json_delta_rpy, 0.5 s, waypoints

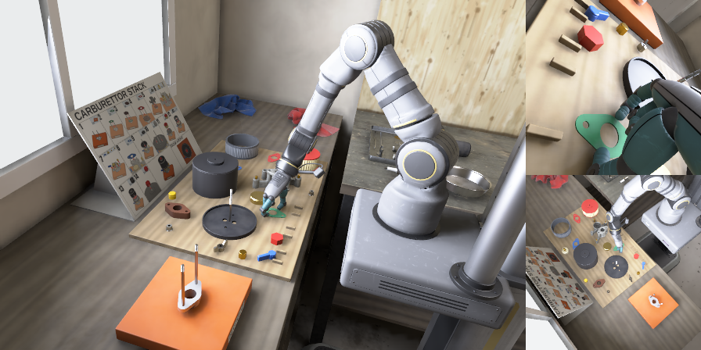R 378 -57 830, 0 0 -100, 45 89 0, 23, tips 14 14 91, 14 63 91, 5 37 55. Base. Camera 209 779 1430, 21 -84 -49, -95 -29 9

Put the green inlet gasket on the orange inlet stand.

{"arm": {"position": {"x": 2.8, "y": 12.8, "z": 28.3}, "rotation": {"roll": 0.0, "pitch": 0.0, "yaw": -3.1}, "grip": 0.10, "thumb": {"thumb_x": 0.0, "thumb_y": 3.5, "thumb_z": -1.1}, "index": {"index_x": 0.4, "index_y": -4.2, "index_z": -1.0}, "middle": {"middle_x": 0.0, "middle_y": 0.0, "middle_z": -0.2}}, "base": {"forward": 0.1, "left": 0.1, "turn_left": 0.0}}
